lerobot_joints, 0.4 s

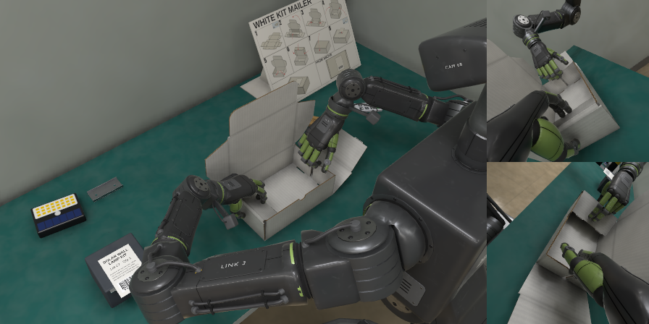R joints 35 41 -39 106 69 -88 -39, 410 -180 70, -3 -24 -97, 12 96 -24, 0, tips 64 96 80, 23 80 105, 5 84 111, -13 78 106, -31 68 91. L joints 62 48 -87 94 122 -43 -72, 425 93 56, 0 -27 -96, 0 96 -27, 47, tips 15 -24 124, 24 -86 126, 6 -86 125, -10 -42 62, -22 -39 57. Torso joints 429. Base. Camera -129 599 989, 53 -46 -71, -66 -75 0
{"right_j1.pos": 35.4, "right_j2.pos": 40.5, "right_j3.pos": -39.3, "right_j4.pos": 106.4, "right_j5.pos": 68.9, "right_j6.pos": -88.5, "right_j7.pos": -38.6, "right_grip.pos": 0, "right_thumb_x.pos": 64.4, "right_thumb_y.pos": 95.7, "right_thumb_z.pos": 79.9, "right_index_x.pos": 23.0, "right_index_y.pos": 80.3, "right_index_z.pos": 105.1, "right_middle_x.pos": 5.0, "right_middle_y.pos": 83.5, "right_middle_z.pos": 111.1, "right_ring_x.pos": -13.1, "right_ring_y.pos": 77.7, "right_ring_z.pos": 105.6, "right_little_x.pos": -31.5, "right_little_y.pos": 68.4, "right_little_z.pos": 91.2, "left_j1.pos": 62.5, "left_j2.pos": 48.2, "left_j3.pos": -87.3, "left_j4.pos": 94.0, "left_j5.pos": 122.3, "left_j6.pos": -42.5, "left_j7.pos": -71.9, "left_grip.pos": 49, "left_thumb_x.pos": 15.0, "left_thumb_y.pos": -24.0, "left_thumb_z.pos": 124.3, "left_index_x.pos": 24.1, "left_index_y.pos": -85.7, "left_index_z.pos": 125.6, "left_middle_x.pos": 6.3, "left_middle_y.pos": -86.2, "left_middle_z.pos": 125.1, "left_ring_x.pos": -9.9, "left_ring_y.pos": -41.5, "left_ring_z.pos": 61.5, "left_little_x.pos": -21.7, "left_little_y.pos": -39.4, "left_little_z.pos": 57.2, "t1.pos": 429.1, "forward.pos": 0.0, "left.pos": 0.0, "turn_left.pos": 0.0}

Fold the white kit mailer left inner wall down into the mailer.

{"right_j1.pos": 35.4, "right_j2.pos": 40.2, "right_j3.pos": -40.2, "right_j4.pos": 105.6, "right_j5.pos": 67.8, "right_j6.pos": -88.9, "right_j7.pos": -38.3, "right_grip.pos": 0, "right_thumb_x.pos": 64.4, "right_thumb_y.pos": 95.7, "right_thumb_z.pos": 79.9, "right_index_x.pos": 23.8, "right_index_y.pos": 83.3, "right_index_z.pos": 107.0, "right_middle_x.pos": 5.0, "right_middle_y.pos": 84.6, "right_middle_z.pos": 111.1, "right_ring_x.pos": -14.1, "right_ring_y.pos": 81.7, "right_ring_z.pos": 107.6, "right_little_x.pos": -31.5, "right_little_y.pos": 68.3, "right_little_z.pos": 91.1, "left_j1.pos": 57.3, "left_j2.pos": 48.9, "left_j3.pos": -81.2, "left_j4.pos": 92.1, "left_j5.pos": 130.1, "left_j6.pos": -44.8, "left_j7.pos": -80.3, "left_grip.pos": 71, "left_thumb_x.pos": 14.9, "left_thumb_y.pos": -9.0, "left_thumb_z.pos": 124.2, "left_index_x.pos": 24.1, "left_index_y.pos": -94.0, "left_index_z.pos": 125.6, "left_middle_x.pos": 6.3, "left_middle_y.pos": -88.9, "left_middle_z.pos": 125.1, "left_ring_x.pos": -9.9, "left_ring_y.pos": -41.0, "left_ring_z.pos": 64.1, "left_little_x.pos": -21.7, "left_little_y.pos": -39.4, "left_little_z.pos": 59.2, "t1.pos": 428.8, "forward.pos": 0.0, "left.pos": -0.1, "turn_left.pos": 0.0}
